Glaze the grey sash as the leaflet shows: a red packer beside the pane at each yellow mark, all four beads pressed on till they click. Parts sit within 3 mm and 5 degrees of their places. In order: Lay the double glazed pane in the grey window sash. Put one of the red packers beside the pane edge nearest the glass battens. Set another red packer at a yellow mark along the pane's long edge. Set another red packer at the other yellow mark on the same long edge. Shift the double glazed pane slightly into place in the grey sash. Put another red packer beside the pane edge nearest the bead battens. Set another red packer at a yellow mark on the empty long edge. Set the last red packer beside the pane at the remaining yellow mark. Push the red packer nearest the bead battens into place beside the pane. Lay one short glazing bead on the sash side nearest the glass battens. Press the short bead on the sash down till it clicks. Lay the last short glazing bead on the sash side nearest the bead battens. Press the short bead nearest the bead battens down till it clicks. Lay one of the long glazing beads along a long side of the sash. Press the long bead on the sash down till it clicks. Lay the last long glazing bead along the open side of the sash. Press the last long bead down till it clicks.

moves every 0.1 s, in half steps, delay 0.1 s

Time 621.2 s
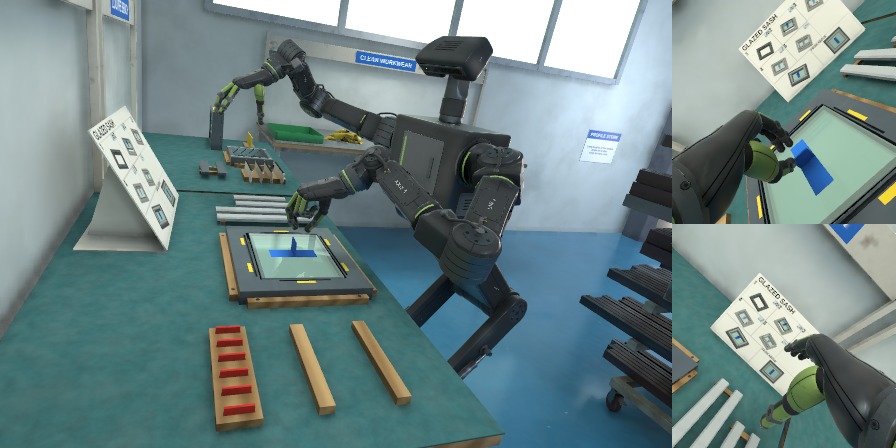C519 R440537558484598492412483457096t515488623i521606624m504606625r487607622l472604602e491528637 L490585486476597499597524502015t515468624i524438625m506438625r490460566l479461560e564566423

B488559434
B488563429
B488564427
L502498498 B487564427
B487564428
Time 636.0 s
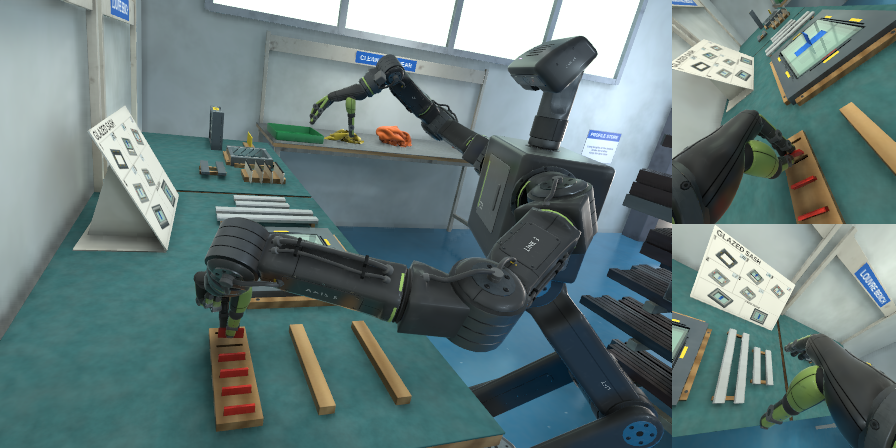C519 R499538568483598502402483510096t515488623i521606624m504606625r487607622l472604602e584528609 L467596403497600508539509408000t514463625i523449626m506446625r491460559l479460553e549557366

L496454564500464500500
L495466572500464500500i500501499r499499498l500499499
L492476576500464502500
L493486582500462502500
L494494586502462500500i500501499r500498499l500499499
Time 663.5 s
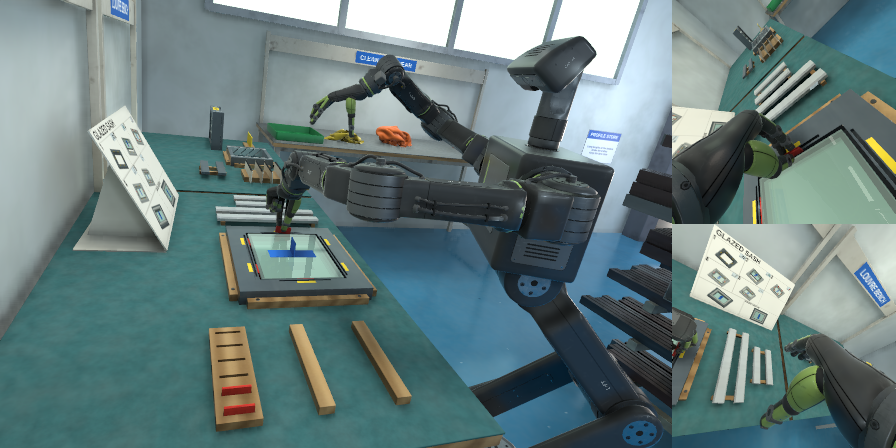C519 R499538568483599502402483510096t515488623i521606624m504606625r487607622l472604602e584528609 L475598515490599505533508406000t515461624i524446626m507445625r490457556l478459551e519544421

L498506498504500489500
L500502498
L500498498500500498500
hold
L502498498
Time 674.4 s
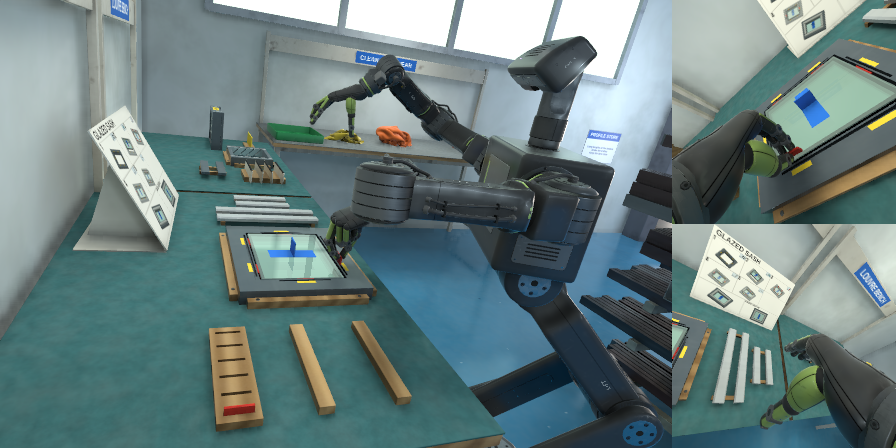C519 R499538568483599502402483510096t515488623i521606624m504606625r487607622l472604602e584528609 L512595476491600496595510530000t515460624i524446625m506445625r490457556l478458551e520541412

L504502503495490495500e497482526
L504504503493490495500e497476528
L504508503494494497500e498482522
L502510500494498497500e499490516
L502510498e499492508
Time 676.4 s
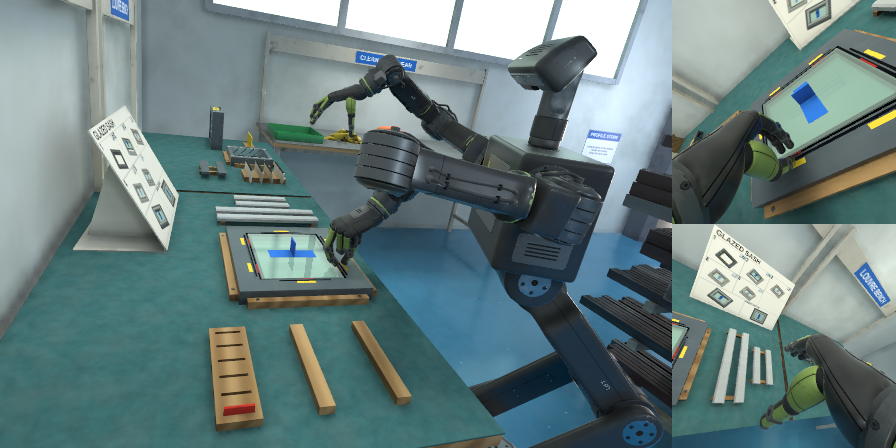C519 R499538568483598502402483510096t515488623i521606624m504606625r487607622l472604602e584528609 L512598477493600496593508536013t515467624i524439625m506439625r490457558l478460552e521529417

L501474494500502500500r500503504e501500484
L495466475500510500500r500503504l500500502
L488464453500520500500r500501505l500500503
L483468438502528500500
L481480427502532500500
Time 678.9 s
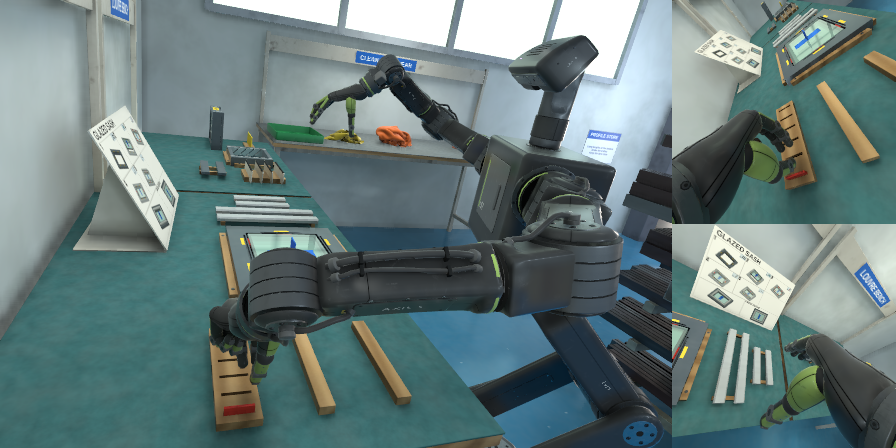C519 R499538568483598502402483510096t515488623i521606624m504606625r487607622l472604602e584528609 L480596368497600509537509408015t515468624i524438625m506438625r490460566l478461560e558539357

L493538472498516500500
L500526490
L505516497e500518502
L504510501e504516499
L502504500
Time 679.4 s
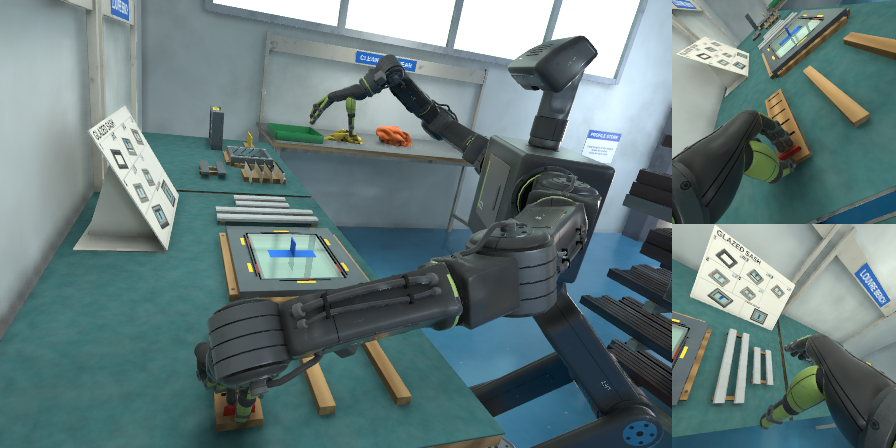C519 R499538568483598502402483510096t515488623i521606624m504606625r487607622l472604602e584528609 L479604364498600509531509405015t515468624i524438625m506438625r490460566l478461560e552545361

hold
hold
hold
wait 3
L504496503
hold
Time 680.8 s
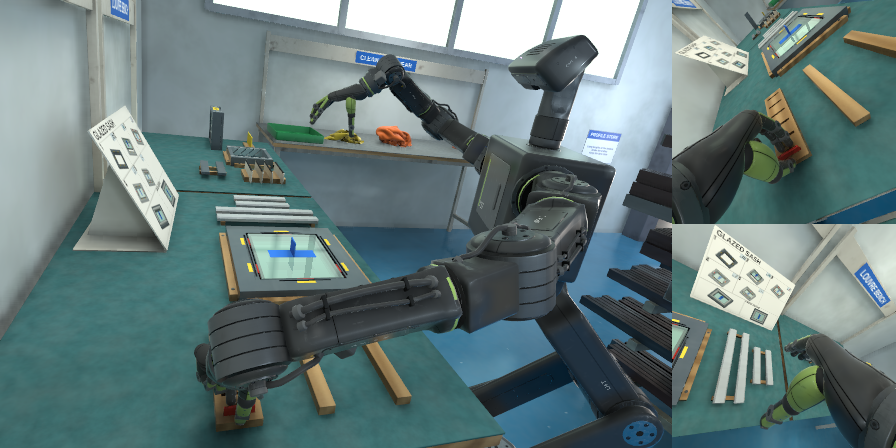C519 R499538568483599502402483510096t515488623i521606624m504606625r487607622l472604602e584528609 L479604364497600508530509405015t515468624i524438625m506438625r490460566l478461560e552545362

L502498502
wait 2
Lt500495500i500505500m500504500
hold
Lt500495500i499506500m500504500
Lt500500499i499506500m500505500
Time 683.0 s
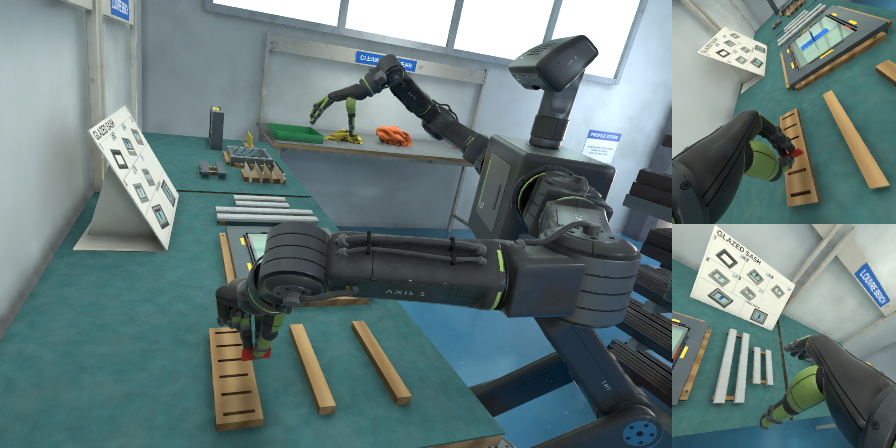C519 R499538568483598502402483510096t515488623i521606624m504606625r487607622l472604602e584528609 L482589383495600506554508416000t515463623i524448625m507447625r490459557l479460552e569539352

L518492609502470500500
Re502500500 L520496610502468500500e511490496
L519496607502468500500r500499499l500499499
L519496607502470500500
L521498608500470500500
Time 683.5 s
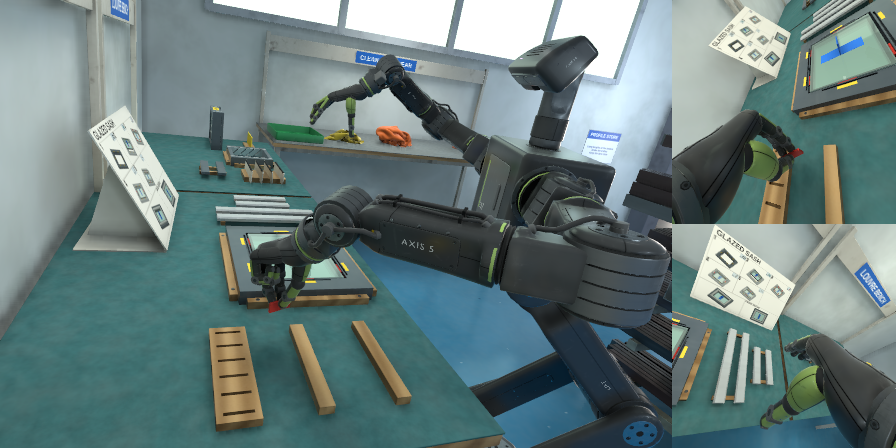C519 R499538568483599502402483510096t515488623i521606624m504606625r487607622l472604602e584528609 L486588413493600505576509435000t515463623i524448625m507447625r490458556l478458551e570537352

L519498607500468500500
L517498605502468500500
L517498605502468500500e426474545
L517498605500468500500e413474561
L517496605500468500500e409480573
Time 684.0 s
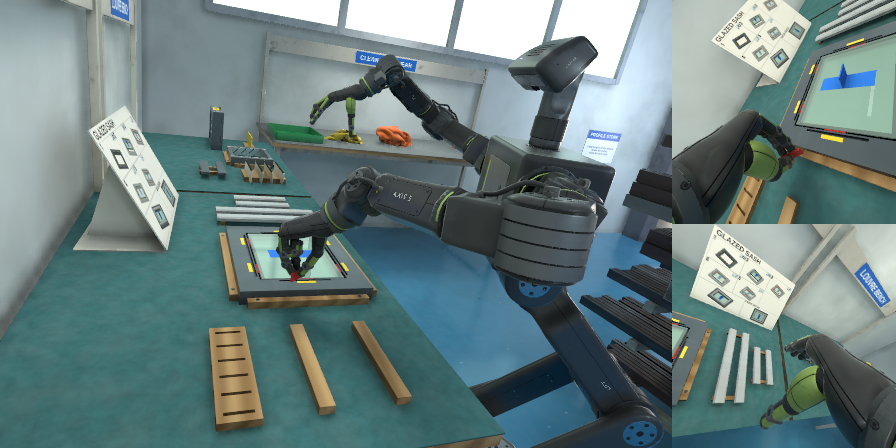C519 R499538568483599502402483510096t515488623i521606624m504606625r487607622l472604602e584528609 L491588442491600502591509460000t515463623i524448625m507447625r490458556l478458551e551531363

L517498605500468500500e406484590
L517498607500468502500e407486607
L519498607500468502500e414488620
L519498605500468500500e426488633
L519498603500468500500e440494635
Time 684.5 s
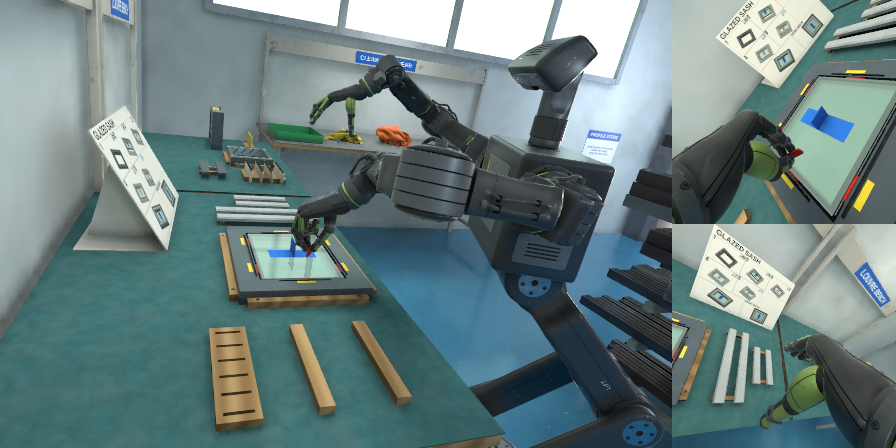C519 R499538568483599502402483510096t515488623i521606624m504606625r487607622l472604602e584528609 L495588472491600499599509489000t515463623i524448625m507447625r490458556l478458551e528527393

L517496605500470500500e456498640
L517500605500468500500e469502643
L517502603500468500500e483508643
L517510595500470502500t501494499m499504498r500499500e496516631
L517518585500472502500
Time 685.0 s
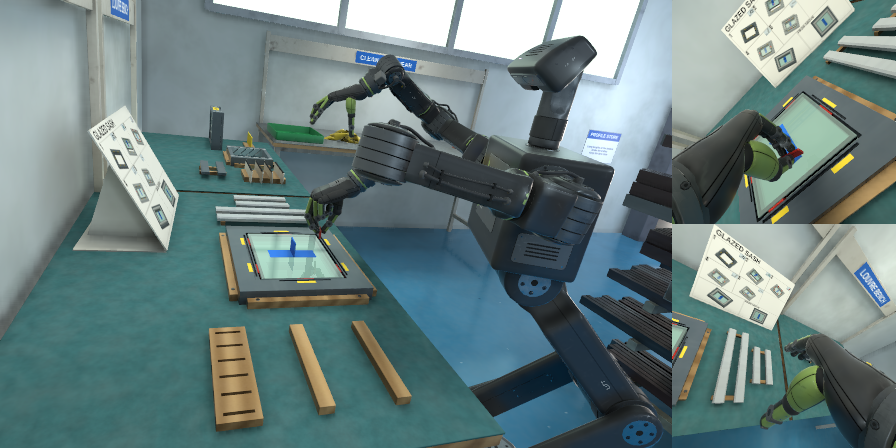C519 R499538568483598502402483510096t515488623i521606624m504606625r487607622l472604602e584528609 L500589501491600496598510519000t515463624i524448625m506447625r490458556l478458551e521529431

L513524561500478500500e507538583
L508524536502486500500e505546550
L503516515e502530521
Le501510506
hold
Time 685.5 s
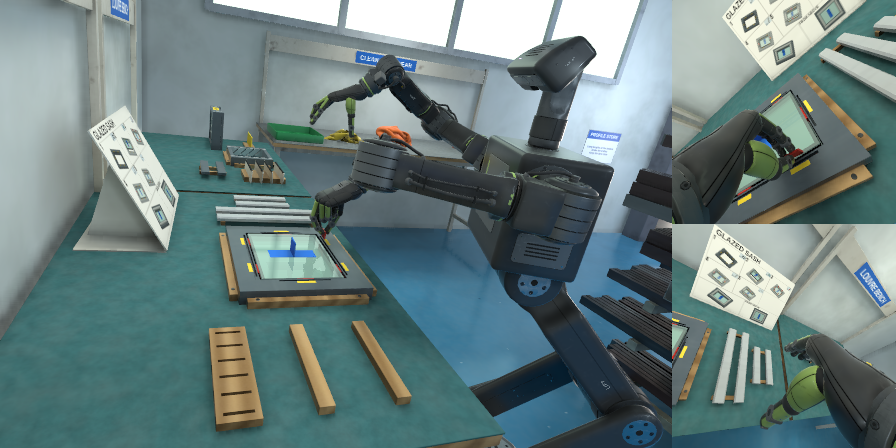C519 R499538568483599502402483510096t515488623i521606624m504606625r487607622l472604602e584528609 L501594510491600496595510530000t515463624i524448625m506447624r490457556l478458551e522537444

hold
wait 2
L501498496
L501498494
L501498496500498500500
hold
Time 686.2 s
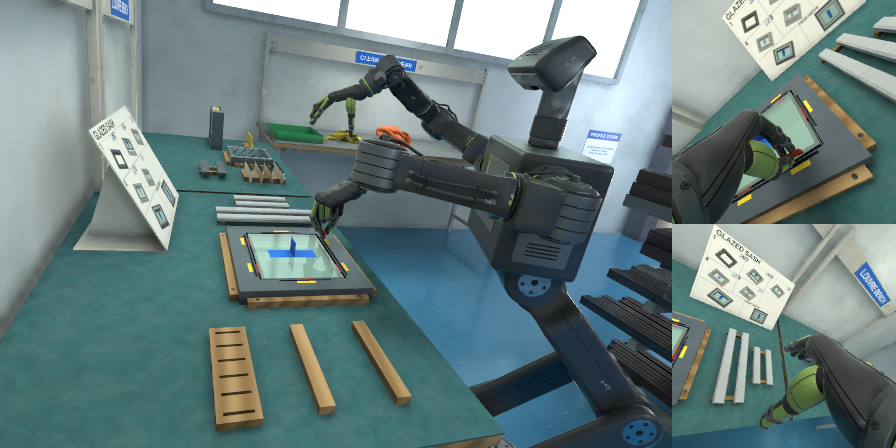C519 R499538568483599502402483510096t515488623i521606624m504606625r487607622l472604602e584528609 L501594510491600496595510530000t515463624i524448625m506447624r490457556l478458551e522537444

L502498498500500500500
hold
L500500498501494496500
L496502497500484488500
L498506498498482487500
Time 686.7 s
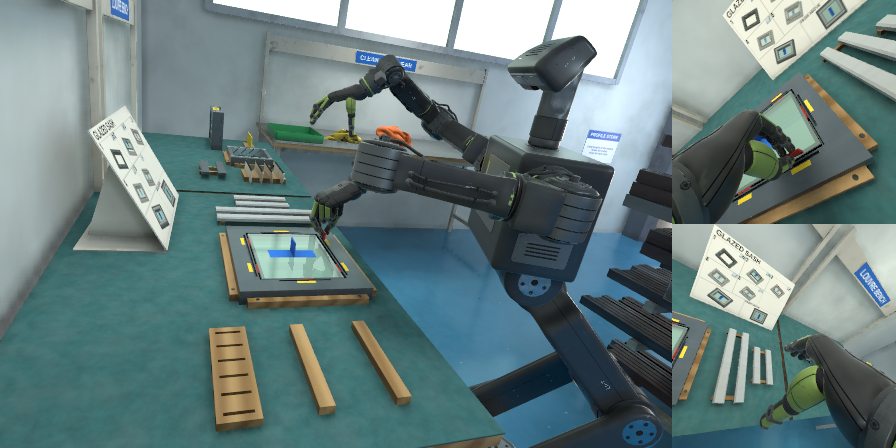C519 R499538568483598502402483510096t515488623i521606624m504606625r487607622l472604602e584528609 L501595510494600496594507534000t515463624i524448625m506447624r490457556l478458551e522538445

L498508500495490493500
L500510500
L502508498
L503508496
L501508496506500501500
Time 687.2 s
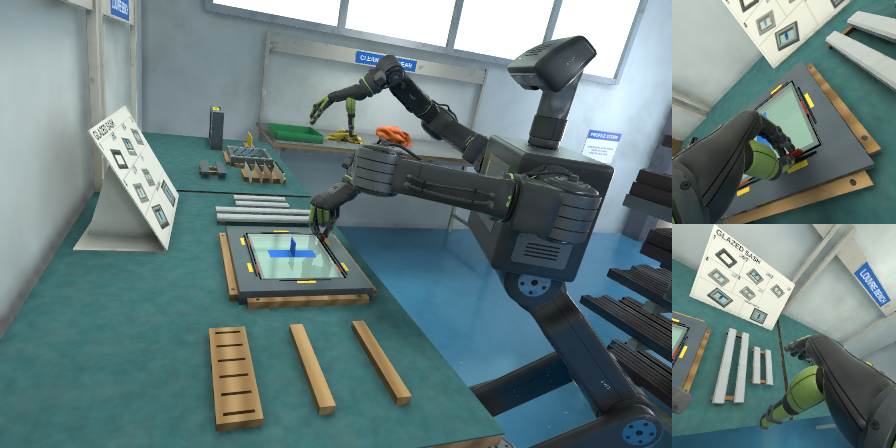C519 R499538568483599502402483510096t515488623i521606624m504606625r487607622l472604602e584528609 L501597510499600493592504540000t515463624i524448625m506447624r490457556l478458551e522540447

L501508494511500504500
L503504494509500504500
hold
L502498498502500500500
hold
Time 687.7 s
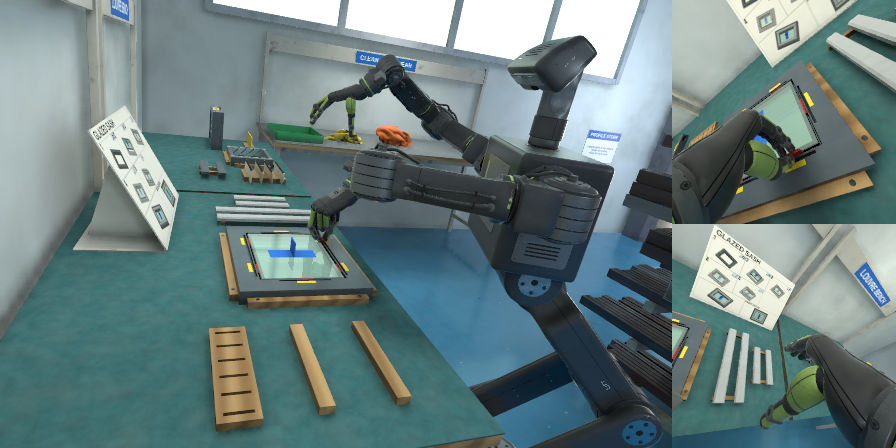C519 R499538568483598502402483510096t515488623i521606624m504606625r487607622l472604602e584528609 L501599510497600499592503540000t515463624i524449625m506447624r490457556l478458551e521541444

Lt500494498i499503499m500503499
Lt500497499i500501499m500501499
L502500498t500501500i500499500m500499500e501510504
Lt500503500i500498500m500498500e500510500
L500496498t500505500i500496500m500496500
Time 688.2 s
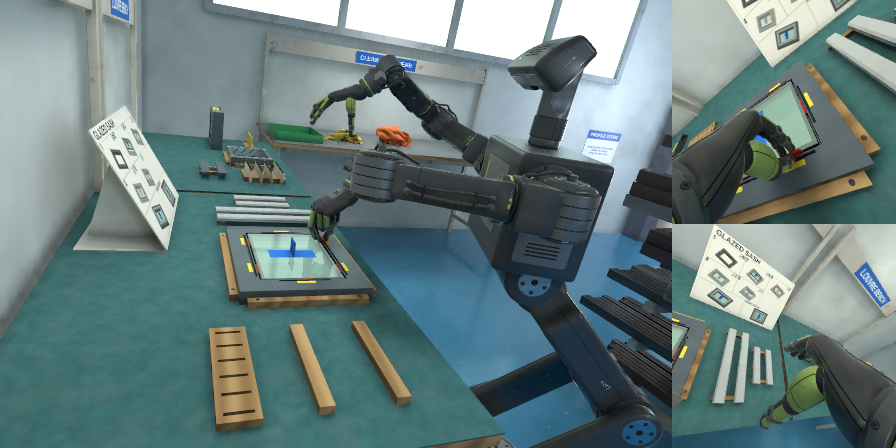C519 R499538568483598502402483510096t515488623i521606624m504606625r487607622l472604602e584528609 L501599510497600499592503540003t514464624i524447625m506446625r490457556l478458551e521542444

L501492496t500512500i500484500m500487500r500501502l500501501
L502486498t501515500i500483500m500482500r500500504l501502505
L502484498i500484500m500486501r500501503l500501503
L502476498i500492500r500502506l501501505
L503464493m500497500l501501504
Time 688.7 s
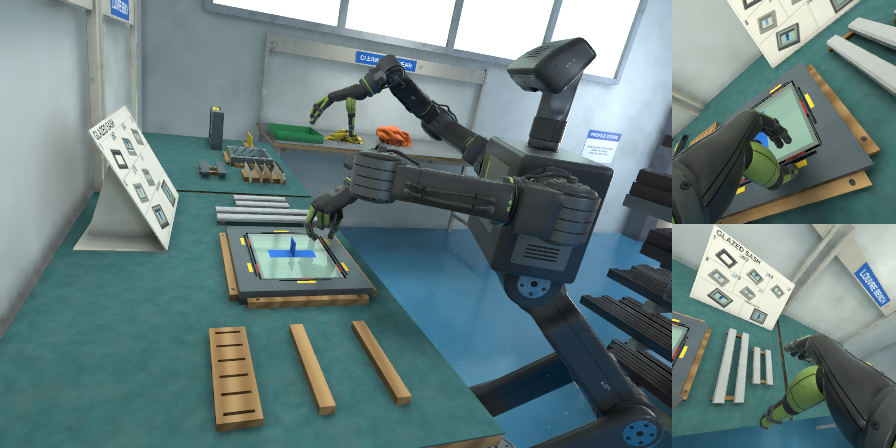C519 R499538568483598502402483510096t515488623i521606624m504606625r487607622l472604602e584528608 L501597510497600499592503540037t515480624i524428625m506427625r490458560l478460555e521541444

L507454487r500501505
L511448476r500500502l500500502e498458479
L515446462r500500502e500436469
L517464463r500500501l500500501e502442470
L516490468e504460480
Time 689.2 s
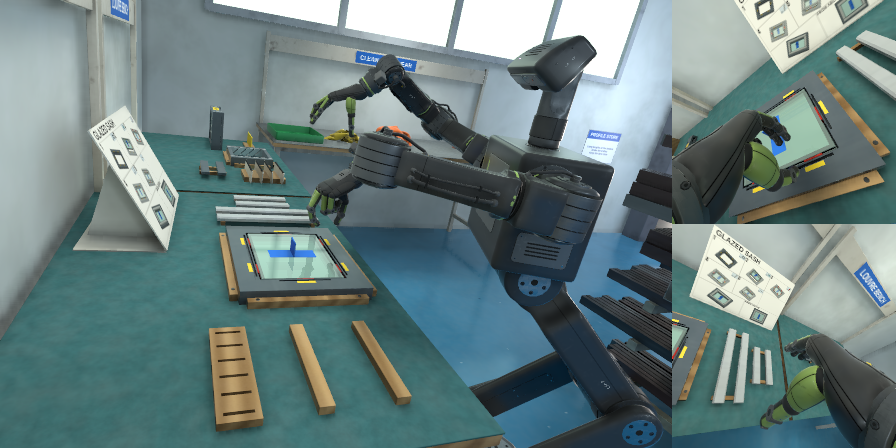C519 R499538568483598502402483510096t515488623i521606624m504606625r487607622l472604602e584528609 L503584504497600500592503540040t515481624i524426625m506425625r490460566l479460559e521529437

L510502479e504472491
Le502490500
hold
hold
L505502483495500503500t500498500i500502500m500502500
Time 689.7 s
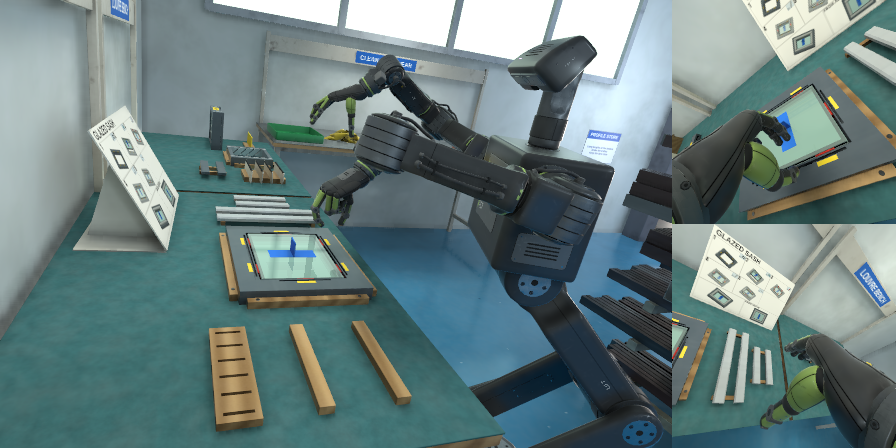C519 R499538568483599502402483510096t515488623i521606624m504606625r487607622l472604602e584528609 L505585501497600499592503540040t515481624i524426625m506425625r490460566l479461559e522525435

L511506463490502508500t500488500i500512500m500511500e503480493
L517512440483504513500i500512500m500511500e507466487
L521518422478504518500t500491500i500506500m500505500e505476485
L523522421476504520500t500497500i500503500m500504500e507476497
L522522425476504520500t500501500m500501500e509470508
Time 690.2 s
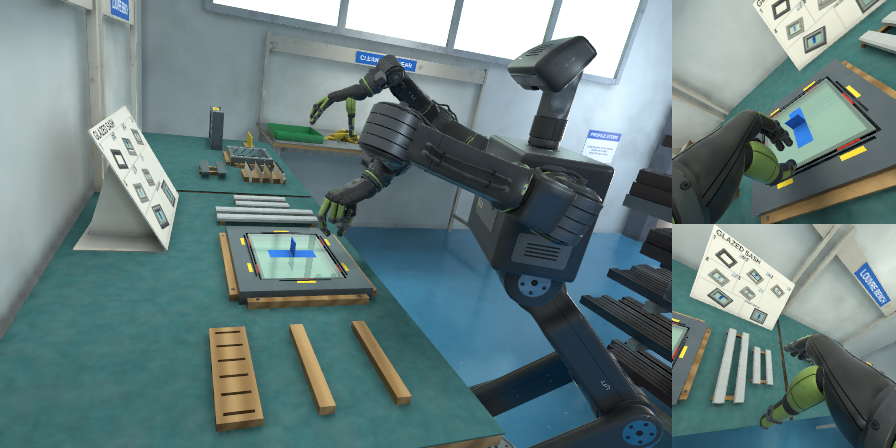C519 R499538568483598502402483510096t515488623i521606624m504606625r487607622l472604602e584528609 L508589486485598486591519536018t515469624i524437626m506435625r490460566l479461559e523519432

L519522432476504518500t500497499i499504499m500503499r500500498l500500499e506486513
L517524440479502514500t500499500i500501500m500501500r499500500l501500500e500502510
L512522456486502510500t500495499i500502499m500502499r500500499l500500499
L508518469493502507500t500502500i500499500m500499500r500500501l500500501
L505510483495500503500t500501501m500500501
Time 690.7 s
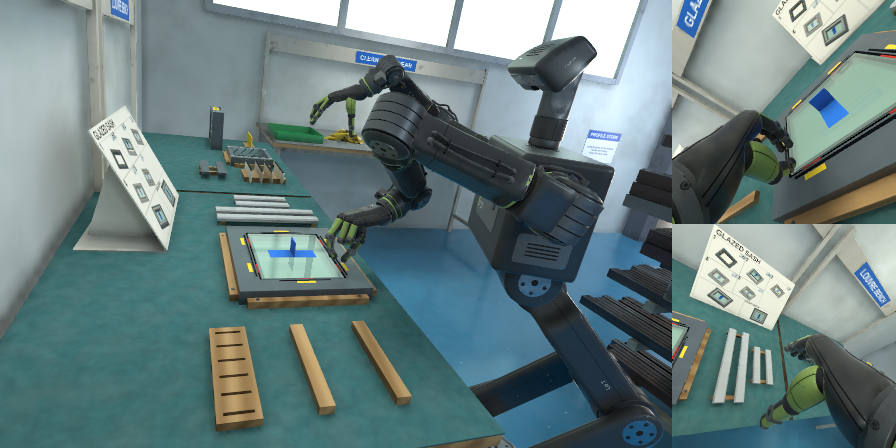C519 R499538568483599502402483510096t515488623i521606624m504606625r487607622l472604602e584528609 L511595470471591470588538528012t515467624i524440625m506439624r490460565l479461559e523519434

hold
hold
Li500499500
L502500498
L500506500
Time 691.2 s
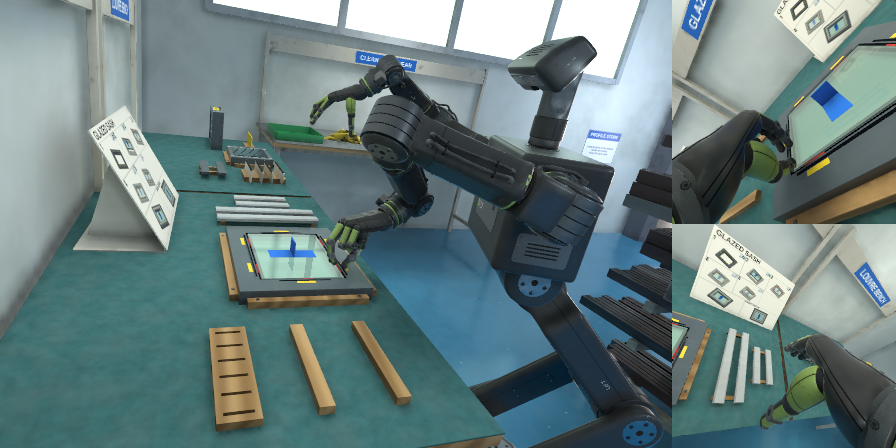C519 R499538568483598502402483510096t515488623i521606624m504606625r487607622l472604602e584528609 L512596469470590468588539528015t515468625i523438625m506438626r490460566l478461560e523519434

L500512500502500502500
L500512500
L502510498500500500500
L502506500
L500502502
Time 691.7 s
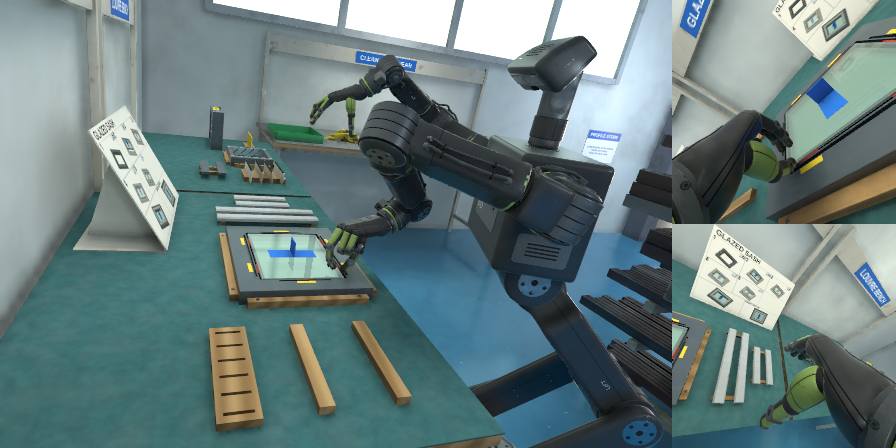C519 R499538568483599502402483510096t515488623i521606624m504606625r487607622l472604602e584528609 L511599469470590468588539528014t515467624i523438625m506438626r490460566l478461560e522522436

L499500504t500501500
L501500506
L501500506t500502500
L499498504
Lt500504500
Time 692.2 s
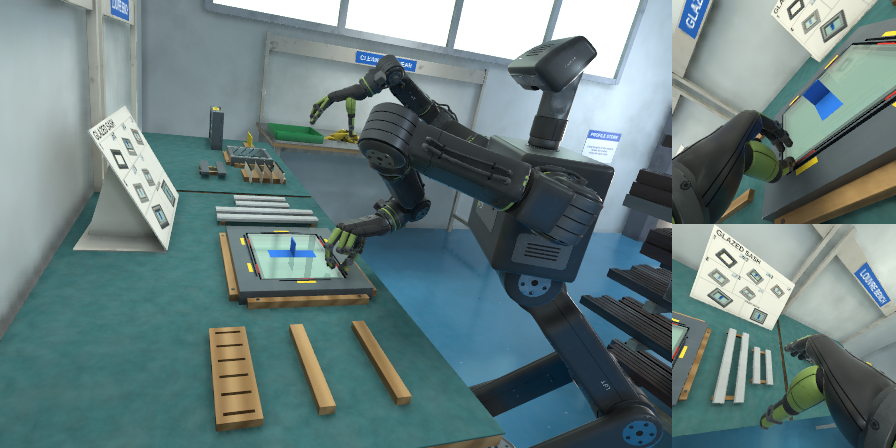C519 R499538568483599502402483510096t515488623i521606624m504606625r487607622l472604602e584528609 L511599471470590468588539528013t515466624i523438625m506438626r490460566l478461560e522522437

hold
Lt500503501
Lt500503501
hold
L502494498t500504501
L502488498
L500478498
L500472500500502500500t500499500
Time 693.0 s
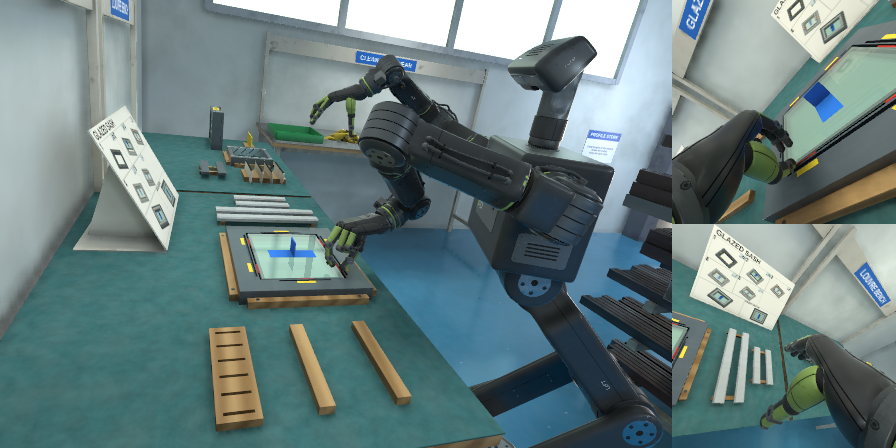C519 R499538568483599502402483510096t515488623i521606624m504606625r487607622l472604602e584528609 L511597471470590468588539528017t515471625i523438625m506438626r490460566l478461560e523520436

L494470511501516496500e508468487
L488470522501528492500t500498500e510460479
L485476526501532492500
L483482527501532492500
L483488525503534493500
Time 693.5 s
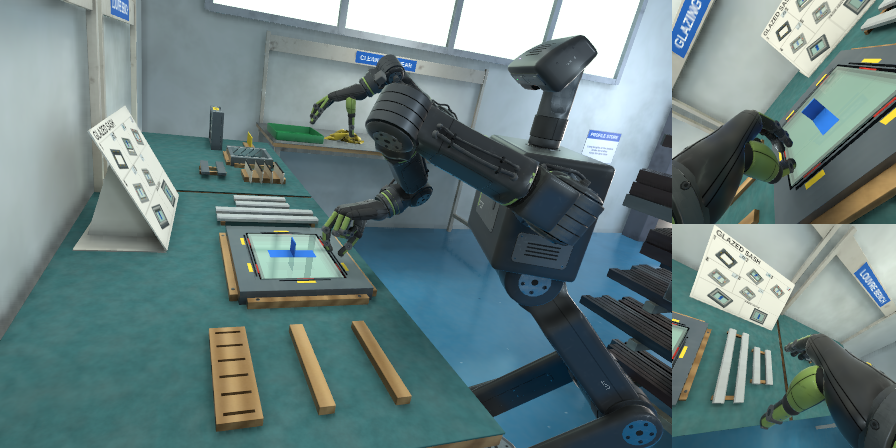C519 R499538568483598502402483510096t515488623i521606624m504606625r487607622l472604602e584528609 L508591476469592475594534510016t515469625i523438625m506438626r490460566l478461560e525512430

L485490524503536493500
L485492524501536492500e498506455
L485494526502534490500e496516455
L482496529504534491500
L480496531503536493500
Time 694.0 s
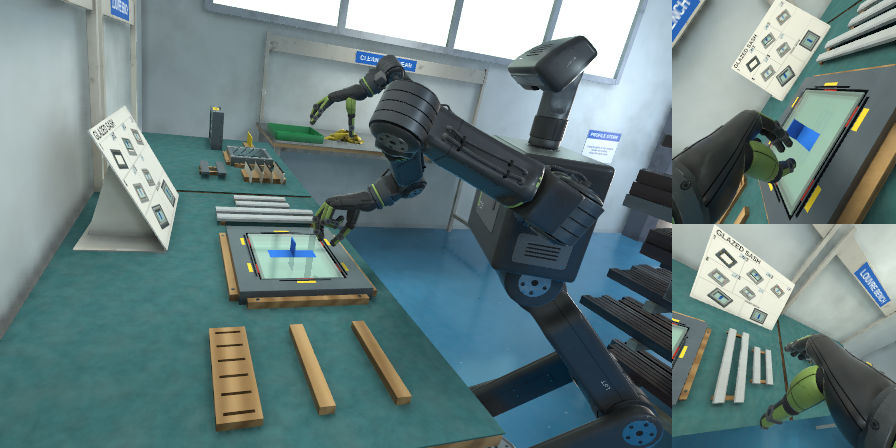C519 R499538568483599502402483510096t515488623i521606624m504606625r487607622l472604602e584528609 L503589485471595486594526479015t515469625i523438625m506438626r490460566l478461560e525513419

L480498531501536492500
L480498533502536490500
L480496533504536491500
L480498533504534491500e501500482
L478498532504534491500e501498492
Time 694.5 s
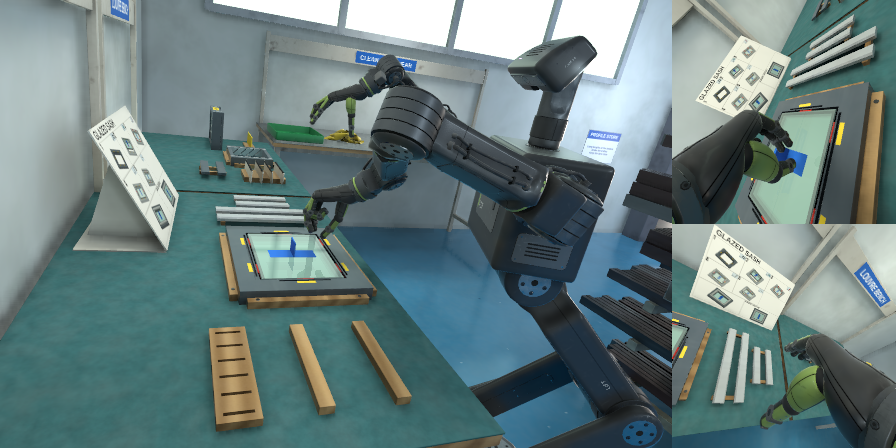C519 R499538568483598502402483510096t515488623i521606624m504606625r487607622l472604602e584528609 L497589495476597496583518448015t515469625i523438625m506438626r490460566l478461560e525514413

L480498533501536492500
L480498533501536492500
L480498533502534490500
L480500531502534490500
L482500529504536491500
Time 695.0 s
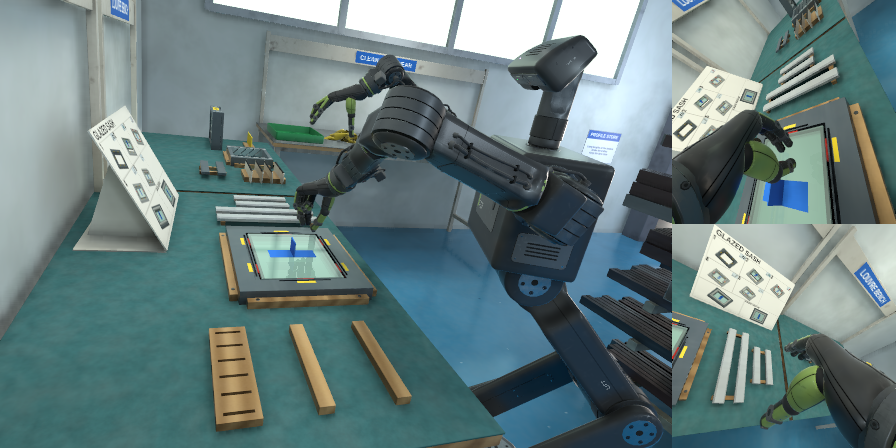C519 R499538568483599502402483510096t515488623i521606624m504606625r487607622l472604602e584528609 L491589505485599503563512423015t515469625i523438625m506438626r490460566l478461560e525513415

L482500529503536493500
L481500527503534493500e486540512
L481504525504534491500e478578498
L484508521506532489500e478594500
L484510519513522484500
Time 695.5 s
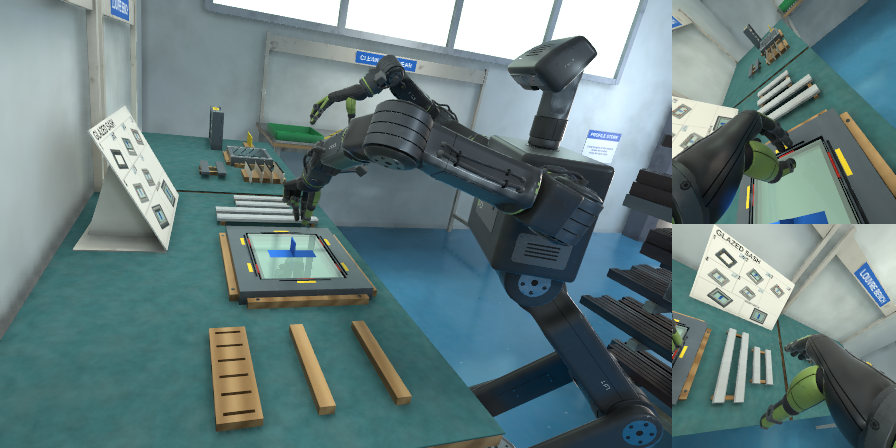C519 R499538568483598502402483510096t515488623i521606624m504606625r487607622l472604602e584528609 L486590513497600509536509407015t515469625i523438625m506438626r490460566l478461560e521527418

L485512517520512477500
L487516516525506474500
L487518514525506474500
L488518510523506476500
L490518508520504479500
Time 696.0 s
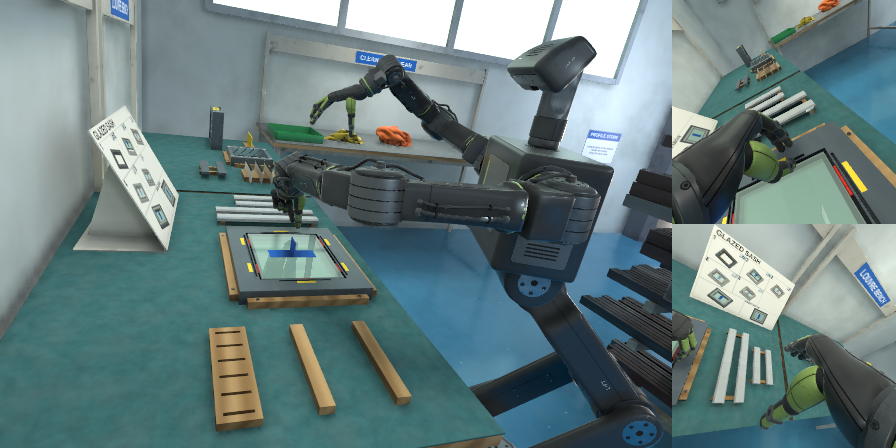C519 R499538568483598502402483510096t515488623i521606624m504606625r487607622l472604602e584528609 L483594519521594528529521407015t515469625i523438625m506438626r490460566l478461560e520550421

L495510503514502488500
L502502500
hold
hold
L498504498
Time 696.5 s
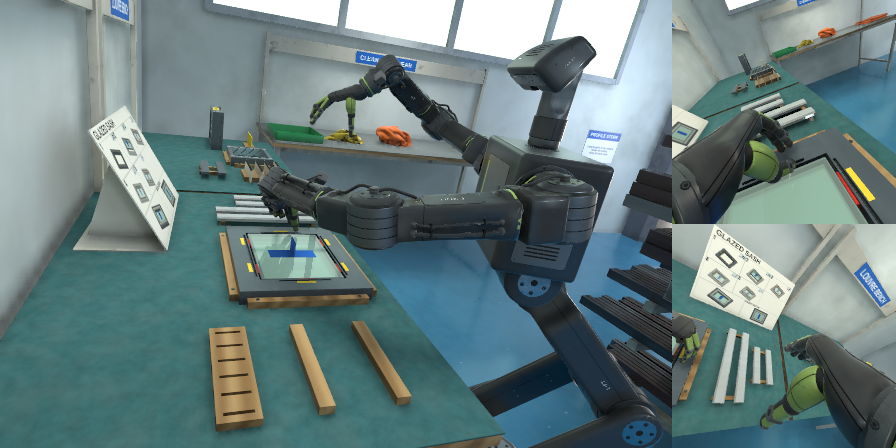C519 R499538568483598502402483510096t515488623i521606624m504606625r487607622l472604602e584528609 L482596520528589535529526408015t515469625i523438625m506438626r490460566l478461560e521555422

L496510499498500500500
L498510500
L500508498
L501506496
L499502496
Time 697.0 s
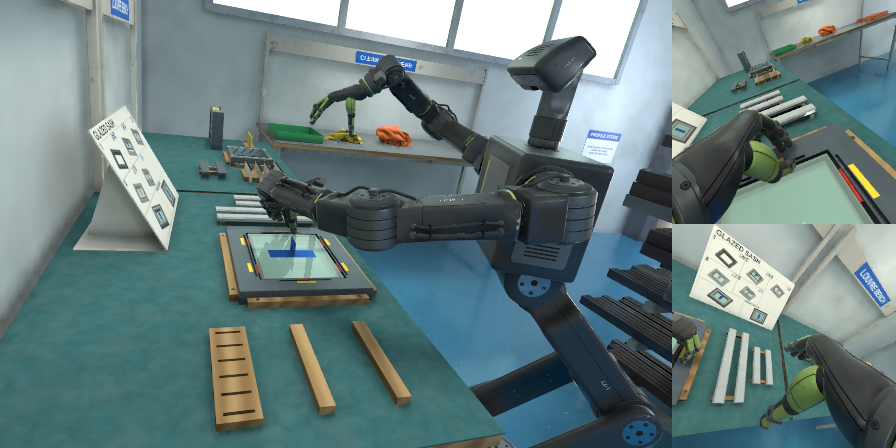C519 R499538568483599502402483510096t515488623i521606624m504606625r487607622l472604602e584528609 L481599520528590534530526408014t515467624i523438625m506438626r490460566l478461560e521556424

L497500495
L494500497
L493500495
L495498495t499503500
L499498496
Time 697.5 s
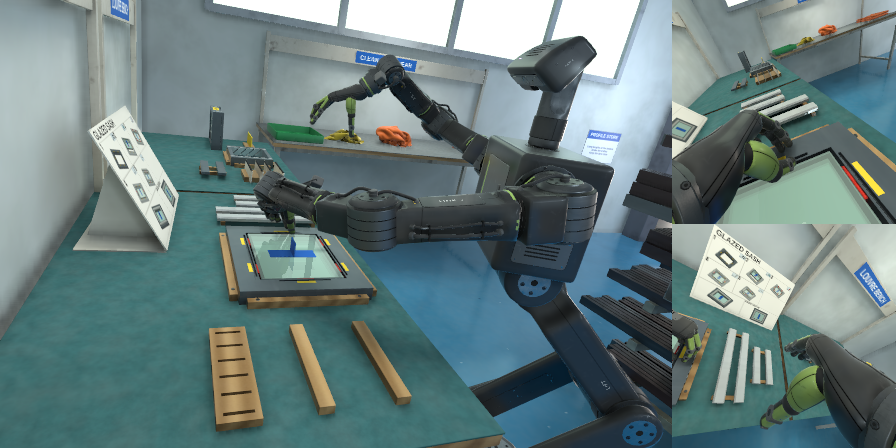C519 R499538568483599502402483510096t515488623i521606624m504606625r487607622l472604602e584528609 L480599520528590534530526408013t516466624i523438625m506438626r490460566l478461560e521557425

hold
Lt498504500
Lt498504501
hold
L500496498t498517501i500489501m500488500
L500490498t499521500i500488500
L501484496t499522500
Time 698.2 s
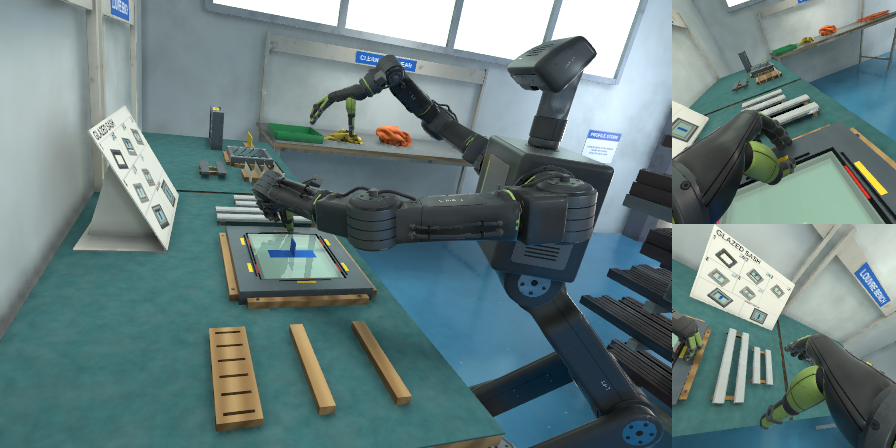C519 R499538568483598502402483510096t515488623i521606624m504606625r487607622l472604602e584528609 L479598520528590534530526408030t515474624i523429626m506429626r490460566l478461560e521556425

L503478494t499518500
L500468498497498504500e497472495
L498458500489496514500t500495500e493450495
L494454499482496521500t501491500e494438499
L494458499478496522500t501491500e497436506
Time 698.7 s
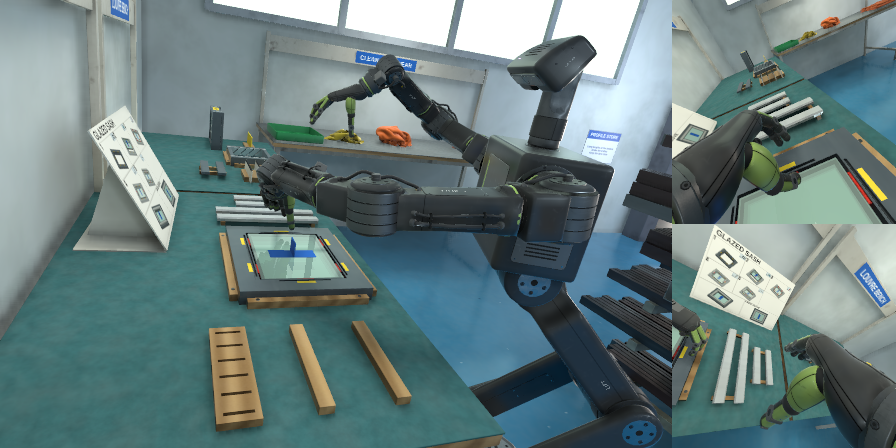C519 R499538568483599502402483510096t515488623i521606624m504606625r487607622l472604602e585528609 L478590519519594527530521407044t514486624i523426625m506426626r490460566l478461560e520546423

L489462496479496525500e498436510
L479468492482496521500
L473476491483496517500
L475492491485496515500
L483500493489498514500
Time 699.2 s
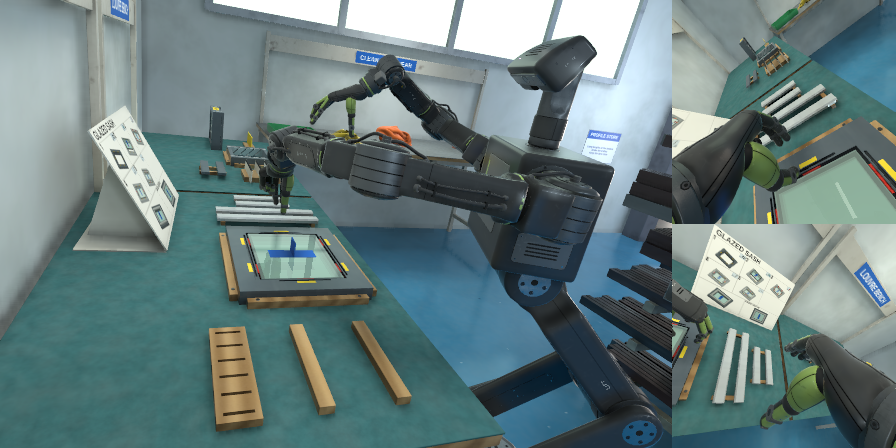C519 R499538568483599502402483510096t515488623i521606624m504606625r487607622l472604602e584528609 L471584517500599510531510405040t515481624i523426625m506426626r490460566l478461560e520534427

L493500495
hold
hold
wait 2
B500498500
B501494502
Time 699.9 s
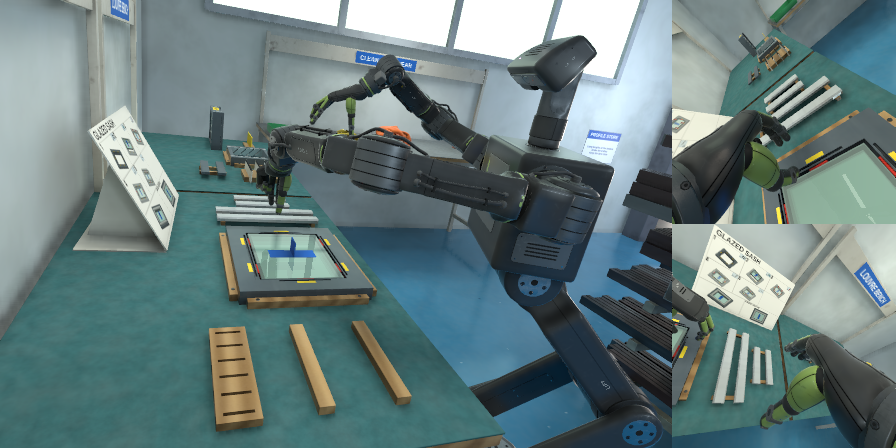C519 R499538568483599502402483510096t515488623i521606624m504606625r487607622l472604602e584528609 L470584517497600508531509405040t515481624i523426625m506426626r490460566l478461560e520533428

B502487505
B503480507
L501500504 B504473509
B504466511
B505460513
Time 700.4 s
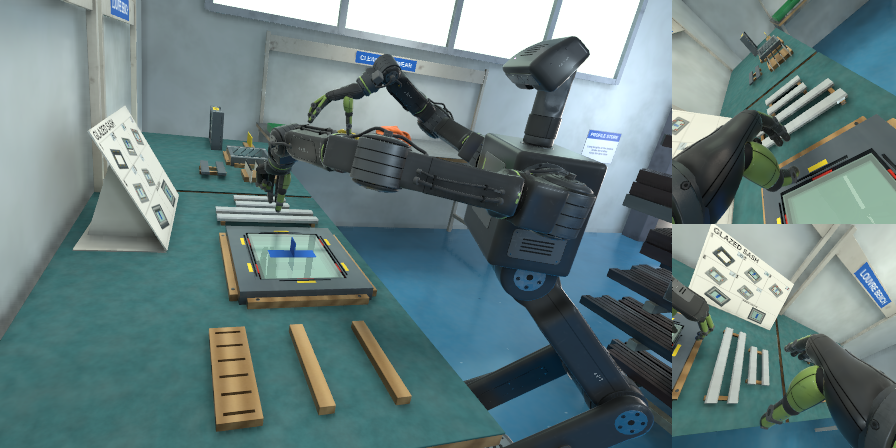C519 R496538575483599501402483507096t515488623i521606624m504606625r487607622l472604602e580528620 L468585523497600508533509406040t515481624i523426625m506426626r490460566l478461560e521533438

B506455515
B507451517
B508447519
B509443519
B509440520
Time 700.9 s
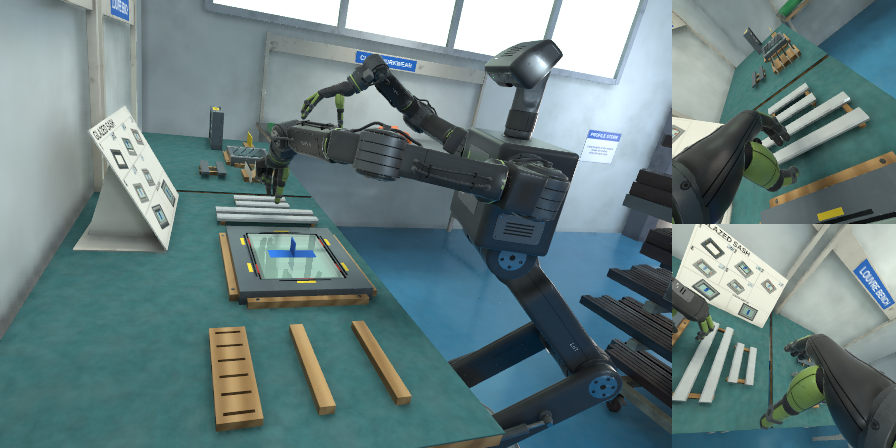C519 R489538595483598500402483501096t515488623i521606624m504606625r487607622l472604602e569528646 L465585541496600508539509408040t515481624i523426625m506426626r490460566l478461560e522533460

B509439521
B509439521
B509439521
B509441520
B508442519
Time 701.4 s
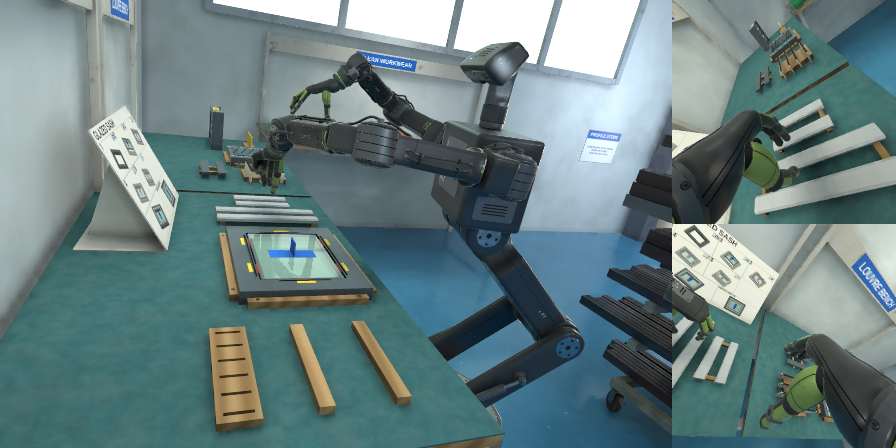C519 R478538619483599499402483493096t515488623i521606624m504606625r487607622l472604602e554528676 L458585563496600508546509412040t515481624i523426625m506426626r490460566l478461560e522533486

B508445519
B508449518
B507452516
B506457514
B505463513
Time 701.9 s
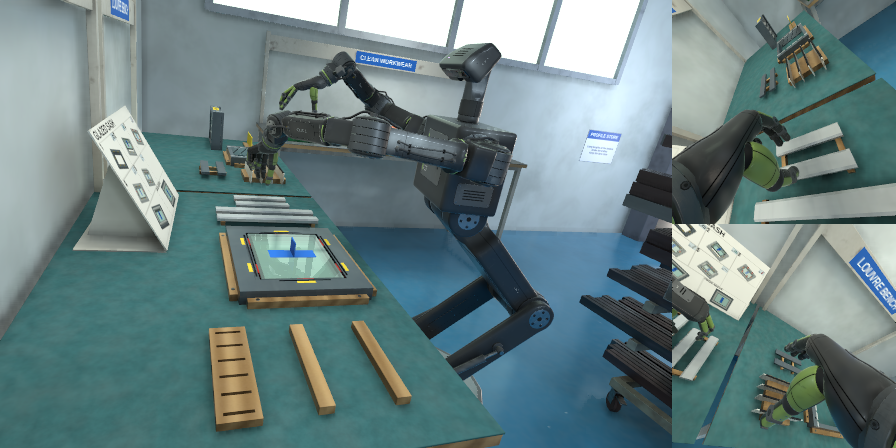C519 R467538638483599497402483486096t515488623i521606624m504606625r487607622l472604602e539528699 L451585582495600507552509415040t515481624i523426625m506426626r490460566l478461560e520533508

B504470510
B503476508
B502483506
B501490504
hold
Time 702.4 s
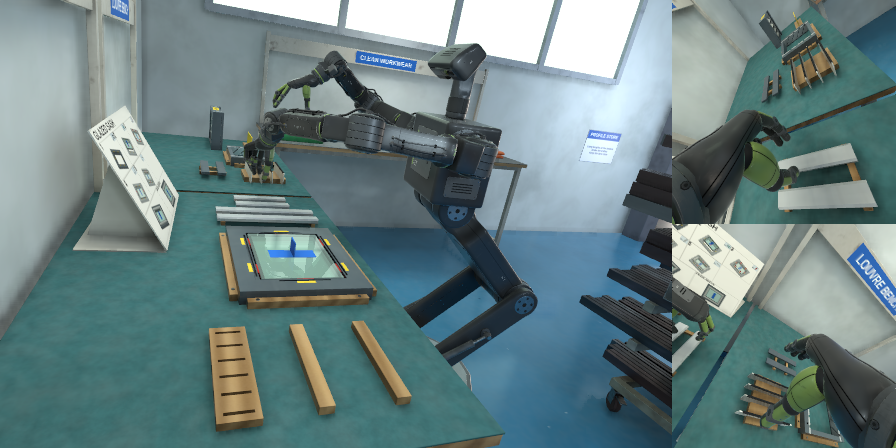C519 R461538647483599497403483483096t515488623i521606624m504606625r487607622l472604602e533528709 L447585590495600507555509417040t515481624i523426625m506426626r490460566l478461560e519533517

hold
L508508487500506500500
L512520478498512500500
L516534468496520497500
L520540461494526497500
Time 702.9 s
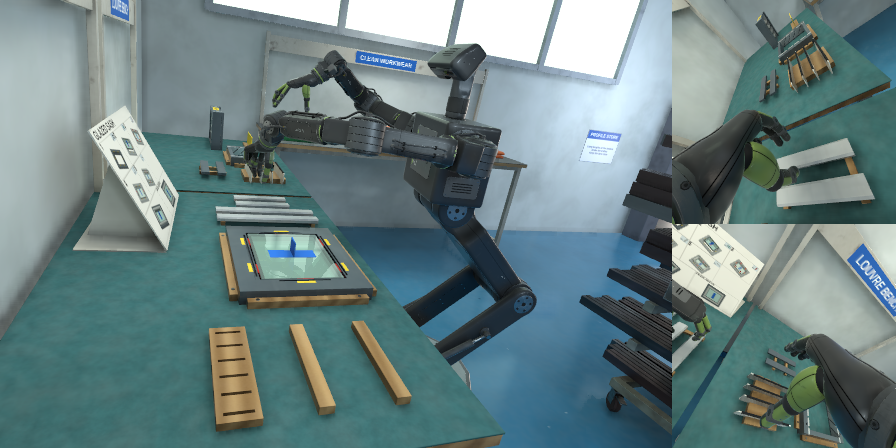C519 R461538647483598497403483483096t515488623i521606624m504606625r487607622l472604602e533528709 L449588587496600506549508413040t515481624i523426625m506426626r490460566l478461560e519537514

L520538459494526497500
L519534463496522497500
L516526470498514500500
L512520478498508500500
L508510489
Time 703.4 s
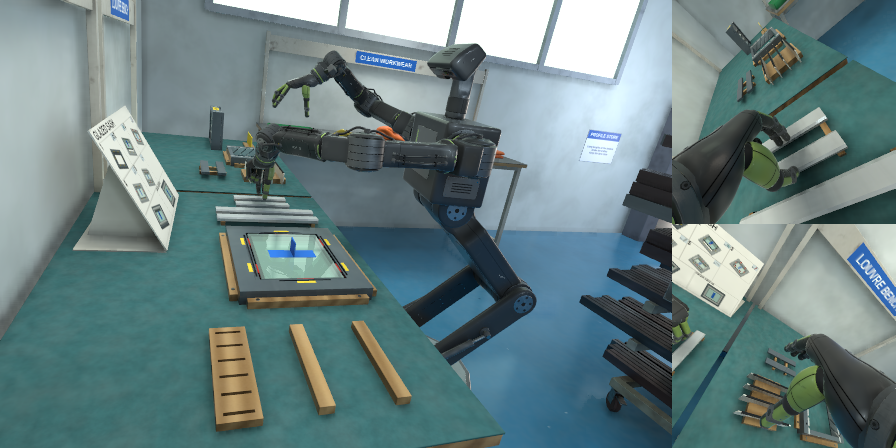C519 R461538647483599497403483483096t515488623i521606624m504606625r487607622l472604602e533528709 L453598577499600503532503405040t515481624i523426625m506426626r490460566l478461560e521544510

hold
hold
L500506500500502500500
L498516500
L498522500
